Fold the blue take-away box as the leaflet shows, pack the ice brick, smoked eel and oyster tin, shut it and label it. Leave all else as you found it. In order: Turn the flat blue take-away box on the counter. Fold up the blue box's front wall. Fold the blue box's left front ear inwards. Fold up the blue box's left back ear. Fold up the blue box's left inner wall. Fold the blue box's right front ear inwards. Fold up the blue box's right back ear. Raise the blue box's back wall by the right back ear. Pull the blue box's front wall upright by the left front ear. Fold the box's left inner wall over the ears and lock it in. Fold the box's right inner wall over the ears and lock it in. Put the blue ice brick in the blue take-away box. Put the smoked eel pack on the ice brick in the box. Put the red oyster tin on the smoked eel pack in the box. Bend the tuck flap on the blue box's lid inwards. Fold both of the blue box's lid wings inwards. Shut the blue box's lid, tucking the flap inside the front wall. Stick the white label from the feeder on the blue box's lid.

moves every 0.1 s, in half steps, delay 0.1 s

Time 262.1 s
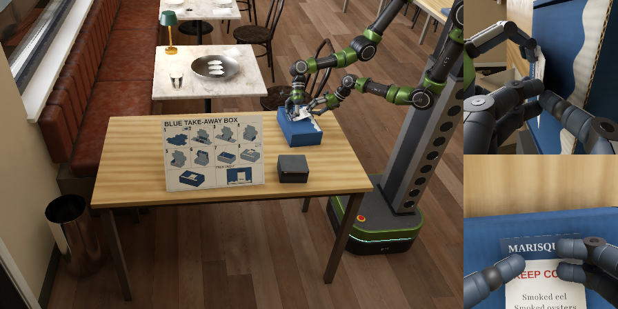C540 R582773649485599494481503598025t500478630i512521631m488520631e668702696 L606767654409537483537593506000t500507645i512494646m488495646e715713607

R504518500
hold
Rm500501502
Rm500501503 Lt500487493i500510496m500512494
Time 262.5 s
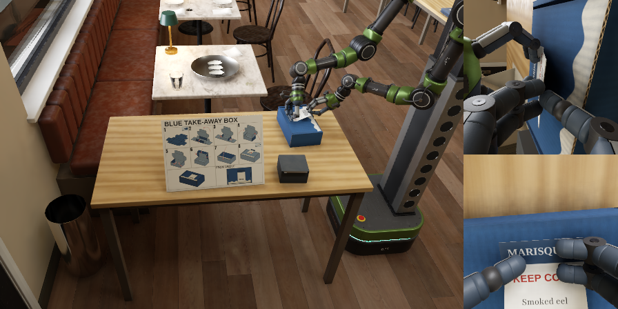C540 R581774649485599493481504598025t500479628i512521631m488520629e667701696 L606767654409537483537593506000t500507645i512495646m488496646e714713607

Rt500499502
Rm500502504
Lt500493497i500505498m500506497
Rm500502504 Lt500500501i500500499m500501500
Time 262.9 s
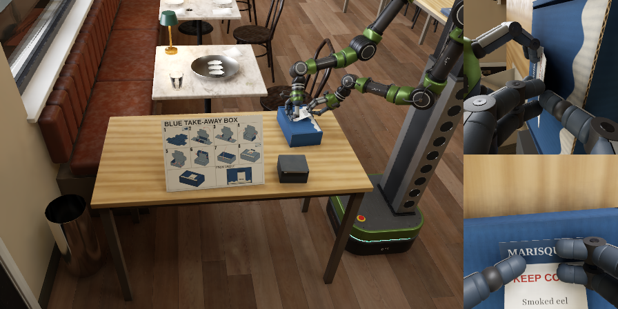C540 R581774649485599493481504598025t500479629i512521631m488520629e667701696 L606767654409537483537593506000t500507645i512495646m488495646e714713607

Rt500498502 Lt500502500i500498500m500498500
Rm500502505 Lt500503500i500497500m500497500
Lt500504500i500496500m500496500
Rt500498502m500503505 Lt500508500i500491500m500491500
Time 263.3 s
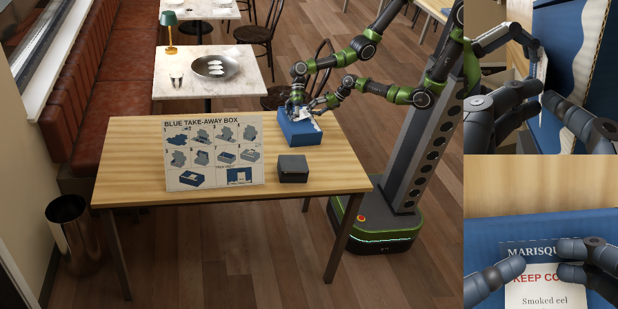C540 R581774649485599493481504598025t500479629i512521631m488520629e667701696 L606767654409537483537593506000t500510645i512493646m488493646e714713607

Rt500498502 Lt500510500m500492500
Lt500509500i500493501m500493501
Rm500504505 Lt500506500
Lt500505500
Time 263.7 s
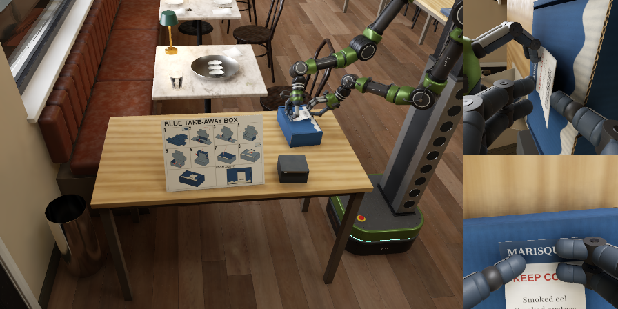C540 R581774649485599493481504598025t500478629i512521631m488520630e666701696 L606767654409537483537593506016t500518645i512485646m488485646e714713607

L502500499m500499500
Rm500505506 L502498499t500504501
Rt500497502 L502496499
hold
Rm500506506 Lt500502501
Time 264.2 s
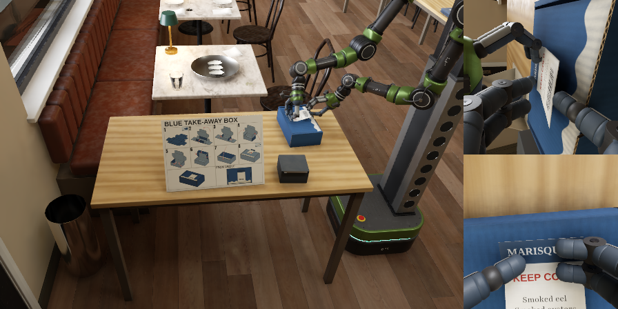C540 R581774649485599493481504598025t500478629i512521631m488520630e666701695 L606766654409537483537593506020t500521645i512484647m488484647e714713607

R504516500 Lt500500501
hold
Rm500507506 Lt500499501
Rt500497502 Lt500499500
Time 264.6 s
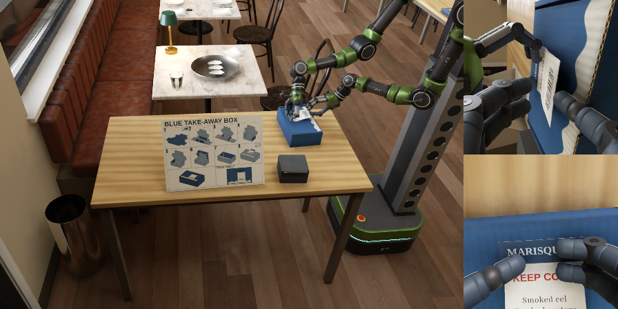C540 R581774649485599494481504598025t500478629i512521631m488520630e666701695 L606766654409537483537593506020t500521646i512484647m488484647e714713607

Rm500508506 Lt500498500
L499500498
Rm500508507 L497500499t500498499
hold
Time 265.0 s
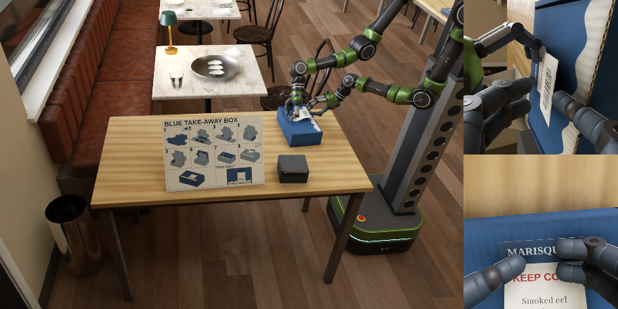C540 R581774649485599494481504598025t500478629i512521631m488520630e666701695 L606766654409537483537593506018t500519646i512484647m488484647e714713607

Rm500509507
Lt500499500
hold
Rm500510507
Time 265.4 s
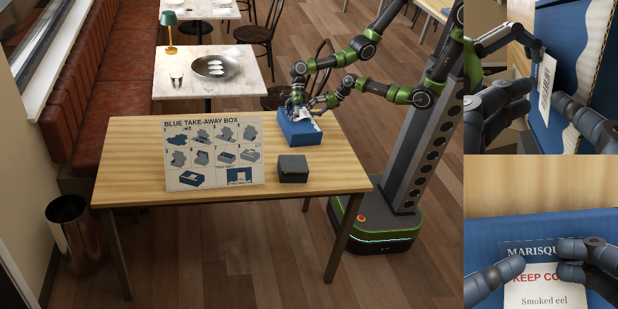C540 R581774649485599494481503598025t500478629i512521631m488520630e666701695 L606766654409537483537593506017t500518645i512484647m488484647e714713607

hold
L502500499
L510500502
Rm500511507 L519500503t500501500
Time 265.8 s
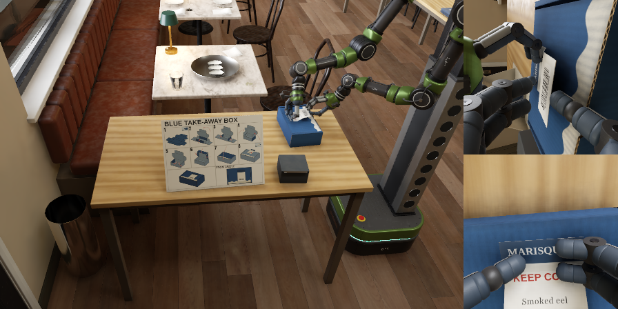C540 R581774649485599494481503598025t500478630i512521631m488520630e666701695 L606766654409537483537593506017t500517646i512484647m488484647e714713607

Rt500496502 L526498504
L530498504t500500499
L530498504t500499500
Rm500511508 L533496505t500504500i500496500m500496500
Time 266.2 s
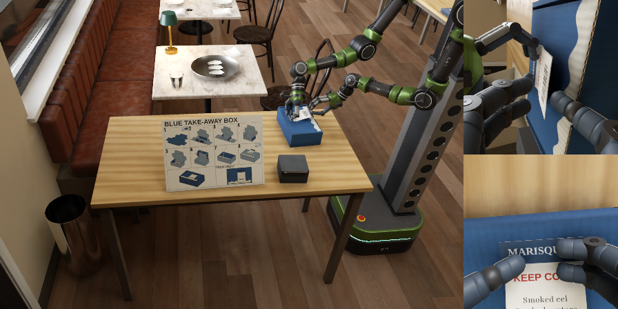C540 R581774649485599494481503598026t500478630i512521631m488520630e666701695 L610766654409537483537593506017t500518645i512484647m488484647e716713606

L553488501t500512500i500487500m500487500
Rm500512508 L575480496t500513500i500487500m500487500
L586470478
R505512502 L586462458
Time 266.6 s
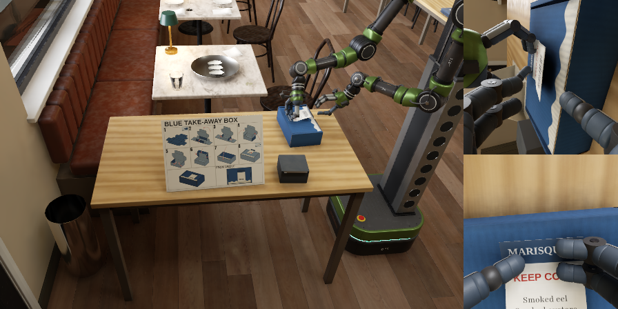C540 R581774649485599494481503598026t500478630i512521631m488520630e666701695 L619764654409537483537593506039t500529645i512473647m488473647e721713602

R505492502 L580458443
R510470502t500498501 L572456440
R537470510t500501500m500512506 L551468456
R566482517t500503498m500507502
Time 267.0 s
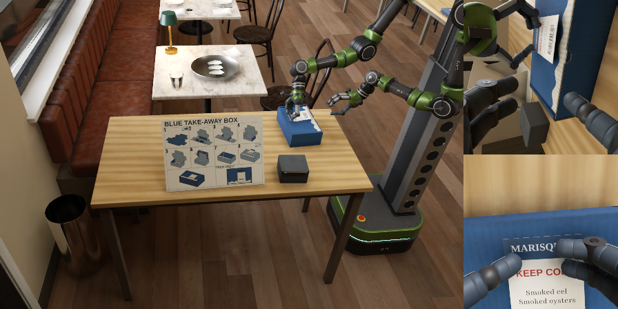C540 R582772649485599494481503598033t500475631i512521631m488529637e667702696 L632757645409538483537593507044t500531645i512470647m488470647e731713590

R566504515m500494496 L512492493
R544520511m500490494
R519530503
R507532501m500495497
